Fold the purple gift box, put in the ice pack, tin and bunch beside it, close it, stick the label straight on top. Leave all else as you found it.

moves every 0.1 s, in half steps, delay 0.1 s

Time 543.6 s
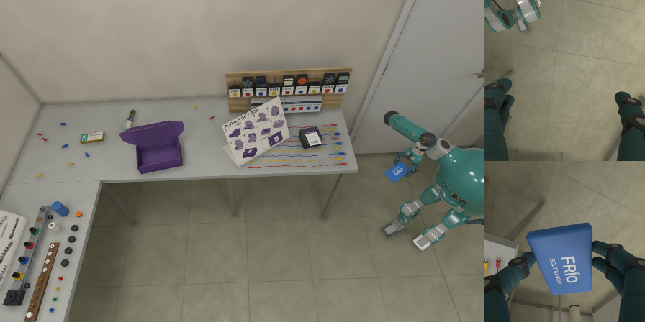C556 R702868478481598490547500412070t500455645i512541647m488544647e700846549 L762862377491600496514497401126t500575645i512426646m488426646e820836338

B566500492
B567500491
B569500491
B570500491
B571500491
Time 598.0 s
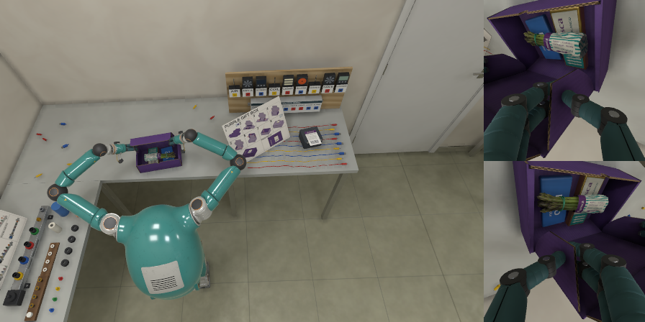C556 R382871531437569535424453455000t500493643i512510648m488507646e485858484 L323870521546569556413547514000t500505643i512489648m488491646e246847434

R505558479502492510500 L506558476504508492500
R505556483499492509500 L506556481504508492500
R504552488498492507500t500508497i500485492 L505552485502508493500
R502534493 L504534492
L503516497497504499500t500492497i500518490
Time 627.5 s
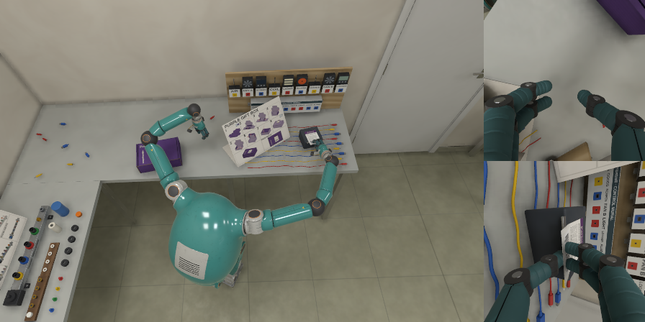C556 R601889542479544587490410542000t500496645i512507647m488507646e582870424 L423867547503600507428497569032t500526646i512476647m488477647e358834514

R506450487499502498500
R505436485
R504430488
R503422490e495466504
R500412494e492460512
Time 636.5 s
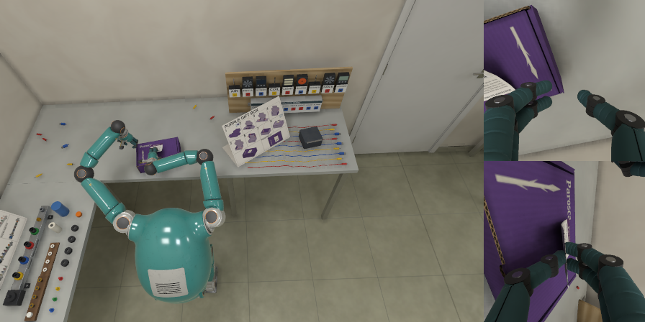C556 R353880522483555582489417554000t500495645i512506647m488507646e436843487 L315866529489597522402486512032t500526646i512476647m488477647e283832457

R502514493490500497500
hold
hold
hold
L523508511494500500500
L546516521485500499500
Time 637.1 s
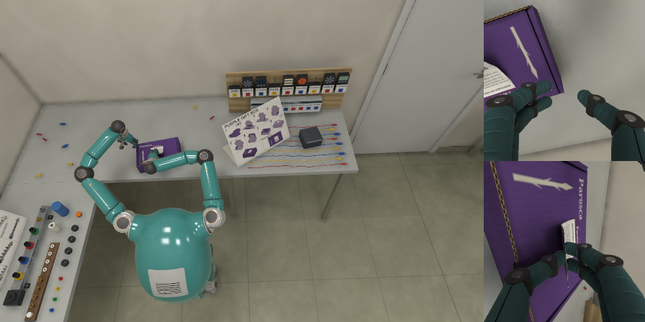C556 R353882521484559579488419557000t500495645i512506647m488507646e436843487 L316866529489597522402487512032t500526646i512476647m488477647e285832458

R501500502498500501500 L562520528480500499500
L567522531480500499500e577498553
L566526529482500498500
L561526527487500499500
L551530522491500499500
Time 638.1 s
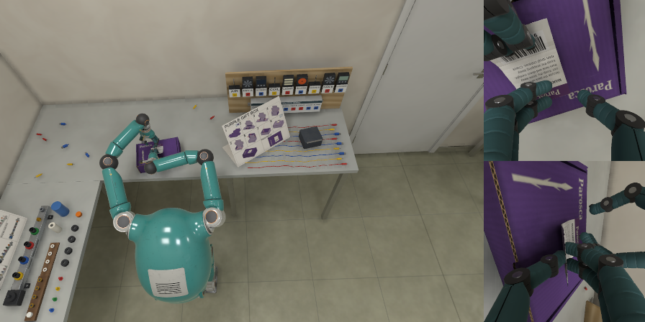C556 R353882521484559579489419558000t500495645i512506647m488507646e436843487 L343881539491600501401491514032t500526646i512476647m488477647e310837477

L502522499
L500518500
L498514501
hold
Li500498501m500498501
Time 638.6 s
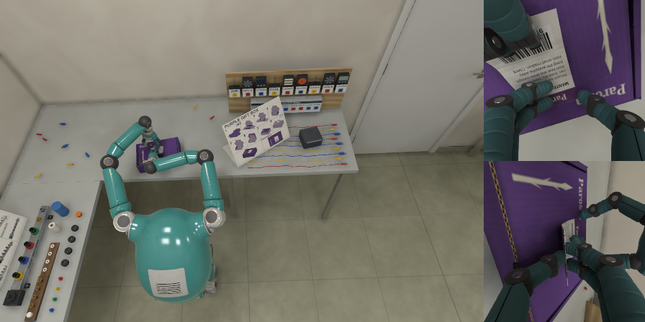C556 R354882521484559579489419558000t500495645i512506647m488507646e436843487 L344885539492600502401492514031t500526646i512478646m488478646e309838477

Li500497501
Rt500515493i500480489m500483491 L496512501i500497502m500497502
Rt500505498i500493497m500494498 L496516501
Rt500499500i500501500m500501500 L496520501
R500498500t500498500i500502500m500502500 Li500496502m500496502
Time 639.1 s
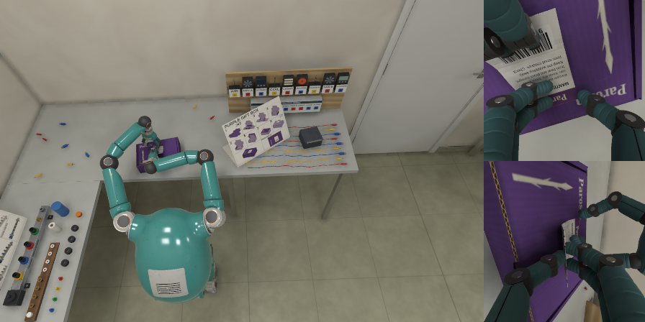C556 R354882521484559579489419558000t500494645i512507647m488508646e436843487 L344885539492600502401492514030t500526646i512478646m488478646e309838477

Rt500497500i500503500m500503500 Li500495502
R498498501t500496500i500504500m500505500 Lm500495502
R498496501t500486499i500512499m500513500 Li500494502m500494502
Rt500485499m500510500
Rt500487499 Li500493503
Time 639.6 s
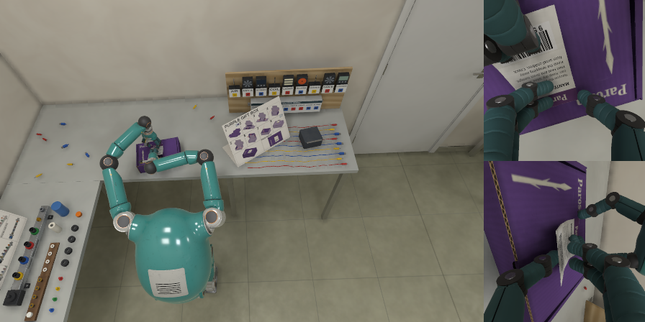C556 R354881521484559579489419558020t500480646i512516646m488518646e436843487 L344885539493600502401492514031t500526646i512478646m488478646e308838477

Rt500493498 Lm500493503
R499498498 Li500493503
Rt500499499 Li500492503
Rt500501500 Lm500493502
Rt500502500
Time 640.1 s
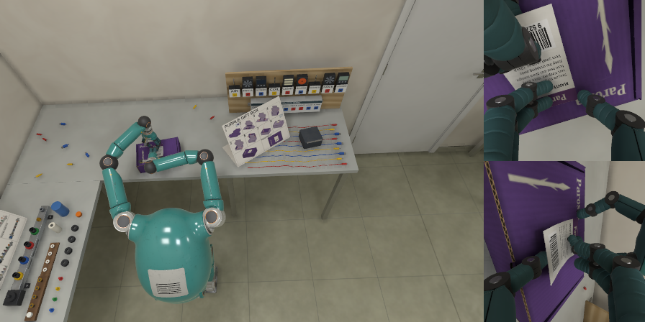C556 R353881522484559579489419558030t500473645i512520646m488520646e436843487 L344885539493600502401492514031t500526646i512477646m488477646e308838477

R502500493t500492500i500510501m500510501 Li500492502m500493502
R503498480t500489499i500512500m500512500
R506496464t500488499i500510500m500510500 Li500492502m500493502
R508492448m500505500 Li500493502
R516488439t500494499e505474490
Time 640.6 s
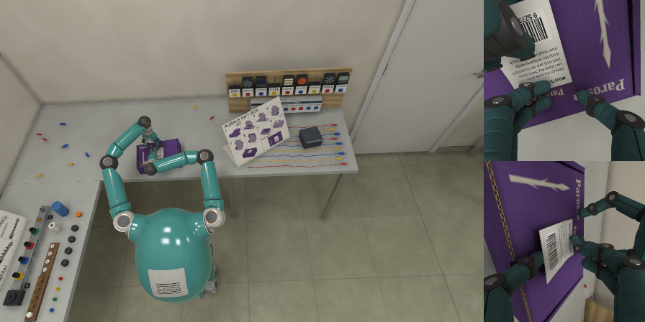C556 R355881516484558580489419557049t500465645i512531646m488531646e437842487 L344885539493600501401493515035t500526646i512473647m488474646e308838477

R535480440497498499500 Li500496502
R558474455t500498500 Li500497502
R574474488t500504501 Li500498502m500497502
R586474507t500506501 Lm500498502
R590474512e595490491 Li500499502m500498502
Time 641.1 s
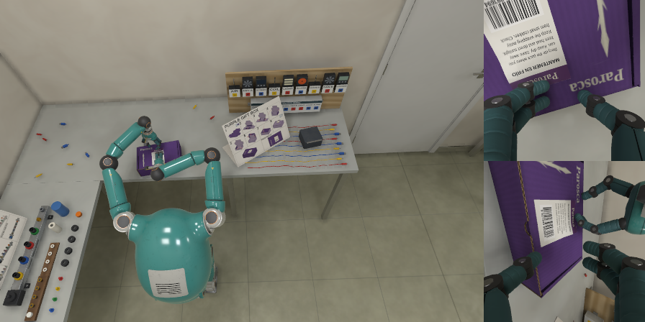C556 R371874507483559579488419558050t500465645i512532646m488531647e451837485 L344884539493600502401493515035t500526646i512473647m488474647e308838477

R587476511e594490484 Lm500498502
R576478510e583494482 Li500499502m500498502
R559482510 Lm500498502
R532492507 Li500499501m500499501
Li500499501
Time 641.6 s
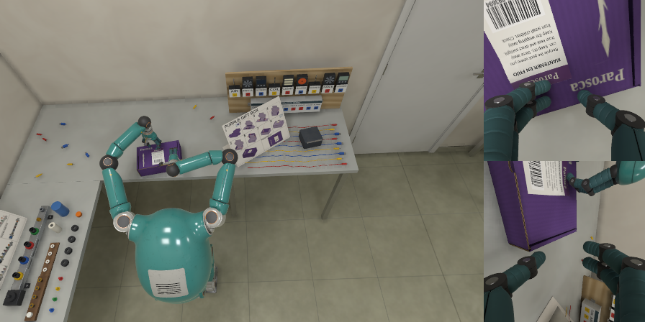C556 R389868509483559579488419558047t500467645i512532646m488531647e471836482 L344884539493600502401493515034t500526646i512475647m488475647e308838477

Li500500501
Lm500499501
Li500500501
hold
R498502505 Li500501501
R496502506 Lm500500501
hold
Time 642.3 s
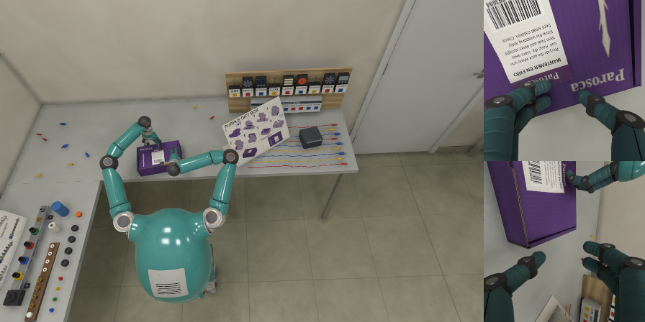C556 R389868509484559579488419558047t500467645i512532646m488531647e471836482 L344884539493600502401493515033t500526646i512475647m488475647e308838477

Li500501500
hold
Li500501500
L496510501498500505500i500501500m500500501
L501496497498502505500
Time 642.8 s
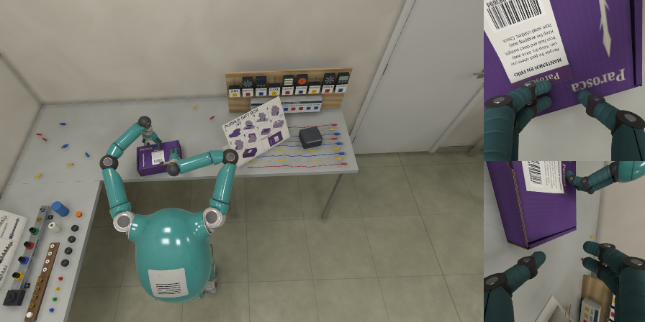C556 R389868509484559579488419558047t500467645i512532646m488531647e471836482 L344884539493600502401493515033t500526646i512476647m488476647e309838477

L505488485i500501500
R500500500 L508484469m500500499
L511490449
L512502434
L508512448
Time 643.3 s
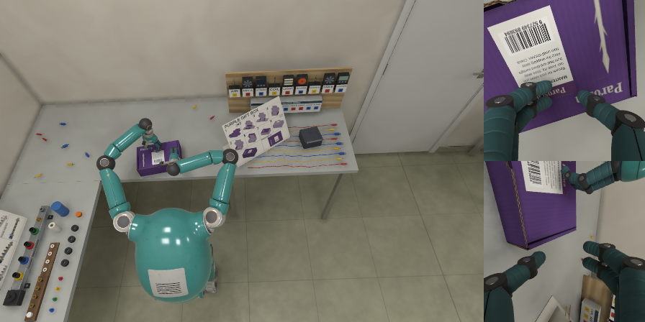C556 R389869510483559579488419558047t500467645i512532646m488531647e471836482 L347883529491600501402491516032t500526646i512476647m488476646e303835473

L504520477
L502522495
L500518500
L496518501i500499500m500499501
Li500497501
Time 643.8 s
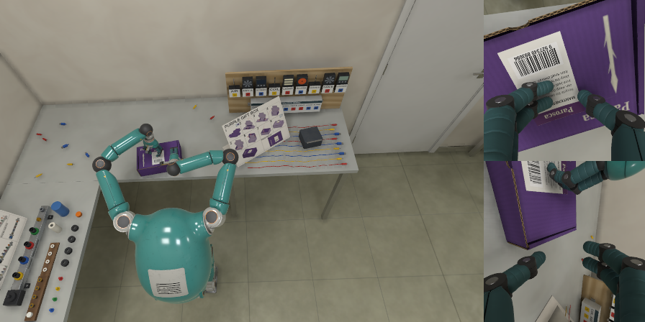C556 R389868509484559579488419558047t500467645i512532646m488531647e471836482 L348885526492600502402492516030t500526646i512478646m488478645e301836472

L494506502m500497502
L496492501
L498484494i500497501m500498502e507486495
L503482484i500499500
L505490468i500501500m500501500
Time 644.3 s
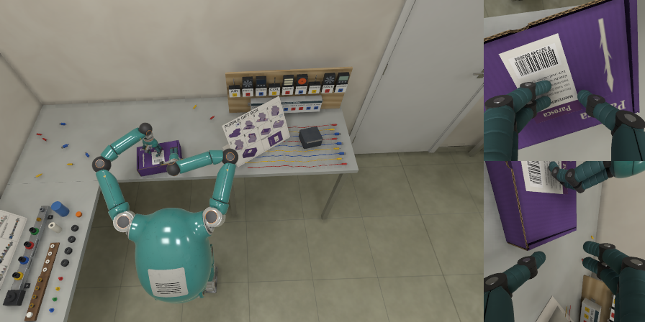C556 R389869510484559579488419558047t500467645i512532646m488531647e471836482 L348883524491600501402491516033t500526646i512475647m488475647e301834471

L509500456i500501500
L507512466m500501499
L503520484
L501522497
L501518502
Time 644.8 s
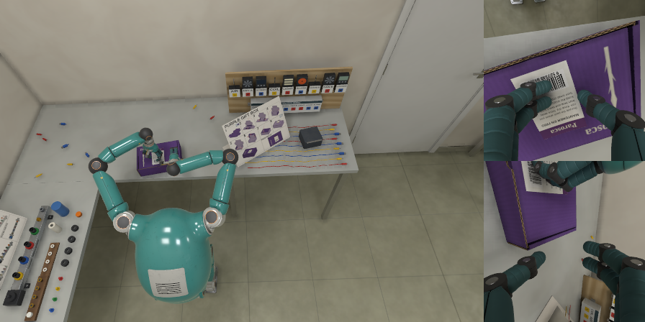C556 R389869510484559579488419558047t500467645i512532646m488531647e471836482 L349885517491600502402491516032t500526646i512477647m488477646e298833469

L498516501
hold
Li500498501m500497502
Li500497501
Lm500496502
Li500496502
Lt500501500i500494502m500493503
L497496503t500509500i500484502m500483503
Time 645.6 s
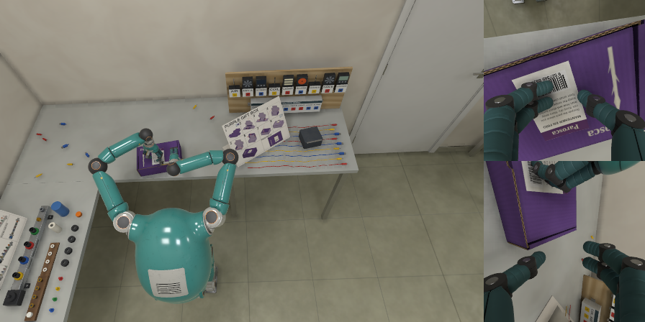C556 R389869510484559579488419558047t500467645i512532646m488531647e471836482 L349885517492600502402492516031t500526646i512478646m488478645e297834469

L497472503t500516500i500474501m500473502
L486446497503500501500i500479499m500473499
L469430490506500500500i500492499m500491499
L442438481512500498500i500501500m500502499
L420454474516502498500i500504500m500507500
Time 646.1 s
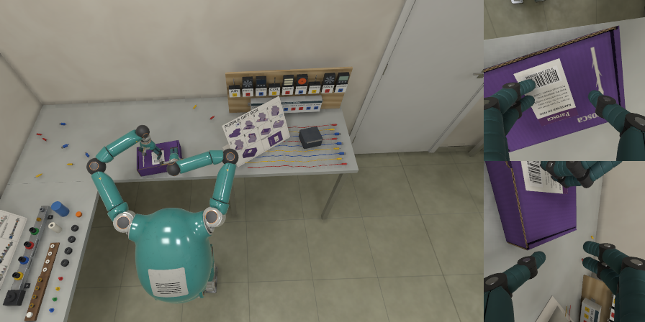C556 R389869510483559579488419558047t500467645i512532646m488531647e471836482 L344874516492600505402491516070t500541646i512455647m488453647e292830463

L408464470518502498500e421500429
L408464470520500497500e422510427
L418468473518500498500e431526440
L430474479515500499500
L455484487508500499500
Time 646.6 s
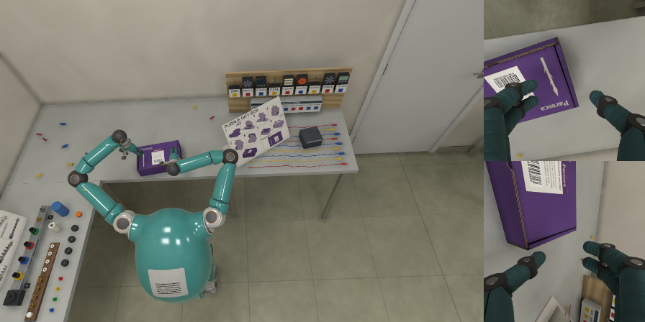C556 R389869510483559579488419558047t500467645i512532646m488531647e471836482 L321864508495597523401491515066t500541646i512458647m488459647e273834446

L483492495
hold
hold
L517510522494500502500t500499500i500502500m500502500
L536520544488500502500t500490500i500510500m500510500
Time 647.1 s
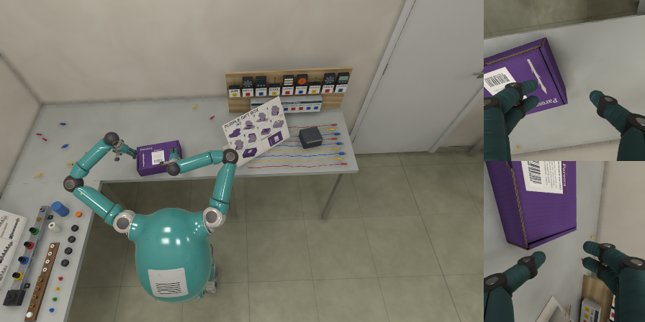C556 R389869510484559579488419558047t500467645i512532646m488531647e471836482 L317862508495597525401491515066t500541646i512459647m488459647e273834446

L553528562482500502500t500488500i500512500m500512500
L560530570480498503500t500488500i500512500m500512500
L563532573482498502500t500498499i500501499m500502499
L562532569482498502500t500491498i500507499m500507499
L556536554486500503500t500496500i500504500m500504500
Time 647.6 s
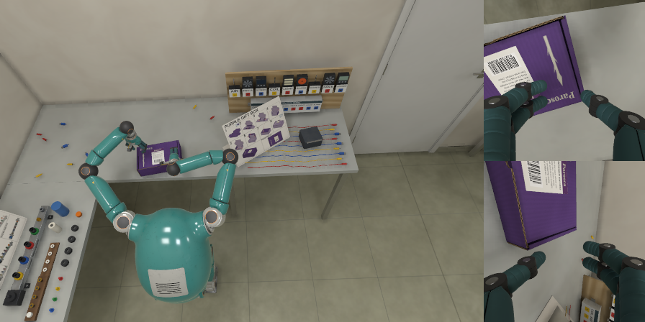C556 R389869510484559579488419558047t500467645i512532646m488531647e471836482 L332870525493599507402492515043t500530645i512470646m488470647e295833467

L550540537492500503500t500496500m500505500
L537538520t500498500i500502500
L529536510t500488496i500509497m500510497
L523534504t500500501i500502500m500501500
L515532501t500503501
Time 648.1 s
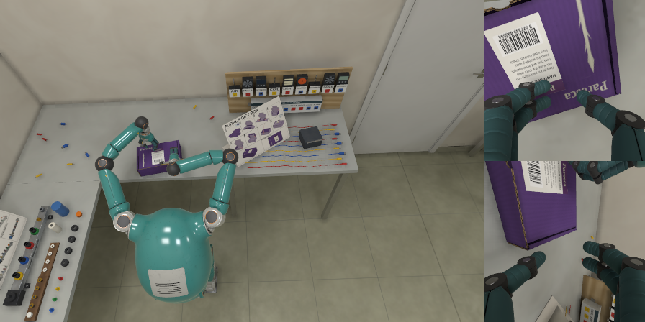C556 R389869510484559579488419558047t500467645i512532646m488531647e471836482 L343880533491600501402491515024t500520644i512478645m488479645e304837475

L507526502
L502522499
L500518500
L497520499
L496520500498500501500
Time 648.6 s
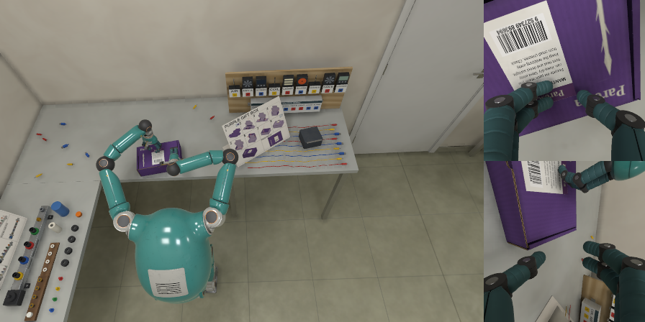C556 R389869509484559579488419558047t500467645i512532646m488531647e471836482 L345885533492600502402492515029t500525645i512478645m488479645e303839475

Li500497502m500496502
Li500496502m500495503
Lm500494503
Li500495503m500493503
Li500494503
Lm500492503
